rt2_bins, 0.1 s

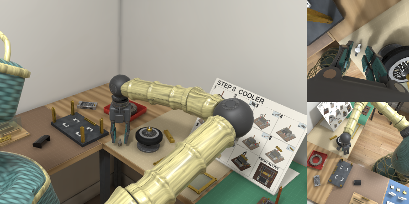R 703 -98 42, 0 0 -100, 22 -98 0, 37. Camera -397 -453 820, 87 18 -47, 23 -97 6

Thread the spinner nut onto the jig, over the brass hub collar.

0 128 127 123 128 128 128 172
